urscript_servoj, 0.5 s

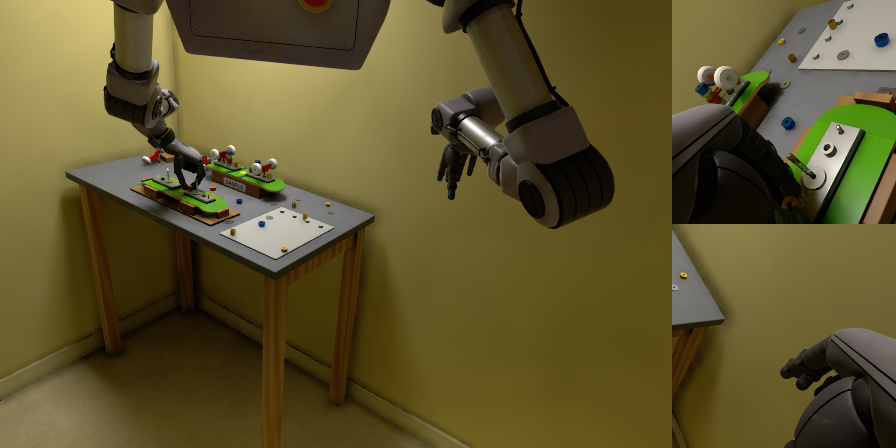R joints -36 30 139 9 -65 24, 307 -329 1006, 0 0 -100, 100 0 0, 96, tips 15 -12 123, 26 105 124, 5 106 125, -16 106 122, -40 102 103. L joints 26 20 54 55 -73 -80, 525 366 846, -1 1 -100, -50 87 1, 9, tips 17 -35 125, 21 -59 126, 5 -58 125, -12 -42 56, -27 -39 52. Torso joints 764. Base. Camera -693 -130 1348, 90 4 -43, 9 -99 8
servoj([-0.6220, 0.5173, 2.4288, 0.1642, -1.1286, 0.4266]) # right
rq_move(0) # right
set_thumb([0.015, -0.012, 0.123]) # right
set_index([0.026, 0.105, 0.124]) # right
set_middle([0.005, 0.106, 0.125]) # right
set_ring([-0.016, 0.106, 0.122]) # right
set_little([-0.040, 0.102, 0.103]) # right
servoj([0.4543, 0.3544, 0.9460, 0.9514, -1.2770, -1.3968]) # left
rq_move(232) # left
set_thumb([0.017, -0.035, 0.125]) # left
set_index([0.021, -0.059, 0.126]) # left
set_middle([0.005, -0.058, 0.125]) # left
set_ring([-0.012, -0.042, 0.056]) # left
set_little([-0.027, -0.039, 0.052]) # left
set_torso([0.764])
set_base([0.000, 0.000, 0.0000])

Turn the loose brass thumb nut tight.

servoj([-0.6213, 0.5165, 2.4286, 0.1639, -1.1289, 0.4259]) # right
servoj([0.1536, 0.2072, 1.3340, 0.2281, -0.8545, -0.0444]) # left
rq_move(211) # left
set_thumb([0.017, -0.032, 0.125]) # left
set_index([0.022, -0.063, 0.125]) # left
set_middle([0.005, -0.062, 0.125]) # left
set_ring([-0.012, -0.041, 0.058]) # left
set_little([-0.028, -0.038, 0.053]) # left
set_base([0.000, 0.000, -0.0001])
